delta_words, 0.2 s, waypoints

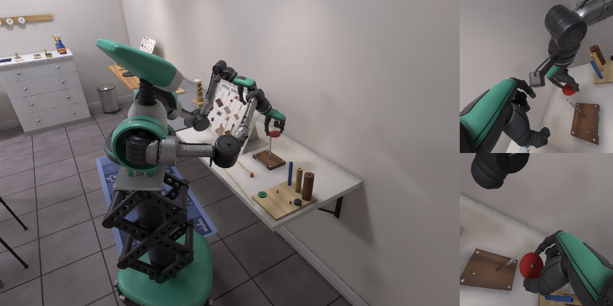R 186 648 1249, 0 100 0, 96 0 28, 34, tips 15 12 124, 15 77 125, 6 45 62, -10 43 56, -22 42 51. L 85 533 1353, 31 95 -5, -89 31 32, 43, tips 15 -7 120, 15 -87 121, 6 -43 75, -10 -40 66, -21 -39 60. Base. Camera 840, -2 52 86, 100 4 0

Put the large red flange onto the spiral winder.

R left 10 down 5 away 25 tipaway 0 close 15t500513499i501489498m500500500r500500500l501500500 L near 1 tipaway 0 close 1t500500500i500500500m500500500r500501500l500500500 B500500500
